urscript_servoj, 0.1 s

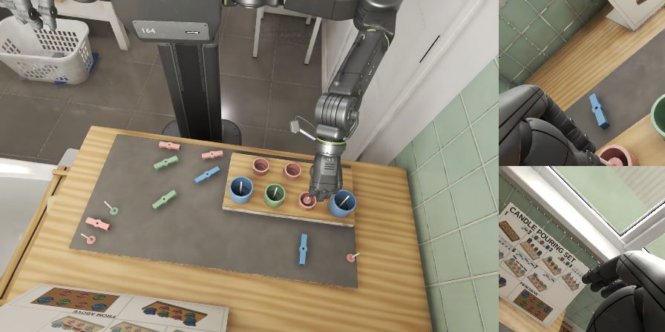R joints 162 5 -126 72 123 -81 62, 492 -25 508, 10 -6 -99, 97 -23 11, 81, tips 13 -10 103, 18 89 104, 3 90 105, -11 90 102, -24 88 86. L joints 110 72 -120 105 67 -42 41, 557 350 100, 7 -1 -100, -99 8 -7, 0, tips 12 -31 105, 14 -44 106, 6 -37 61, -8 -34 54, -18 -33 49. Torso joints 707. Base. Camera 822 157 713, -48 7 -87, 3 100 6
servoj([2.8229, 0.0875, -2.1954, 1.2600, 2.1467, -1.4081, 1.0799]) # right
rq_move(0) # right
set_thumb([0.013, -0.010, 0.103]) # right
set_index([0.018, 0.089, 0.104]) # right
set_middle([0.003, 0.090, 0.105]) # right
set_ring([-0.011, 0.090, 0.102]) # right
set_little([-0.024, 0.088, 0.086]) # right
servoj([1.9127, 1.2486, -2.1004, 1.8292, 1.1680, -0.7373, 0.7106]) # left
rq_move(255) # left
set_thumb([0.012, -0.031, 0.105]) # left
set_index([0.014, -0.044, 0.106]) # left
set_middle([0.006, -0.037, 0.061]) # left
set_ring([-0.008, -0.034, 0.054]) # left
set_little([-0.018, -0.033, 0.049]) # left
set_torso([0.707])
set_base([0.000, 0.000, 0.0000])

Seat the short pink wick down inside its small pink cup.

servoj([1.8724, 1.2432, -2.1073, 1.8219, 1.1248, -0.7010, 0.7424]) # left
set_thumb([0.013, -0.035, 0.104]) # left
set_index([0.014, -0.044, 0.105]) # left
set_base([0.000, 0.000, 0.0003])
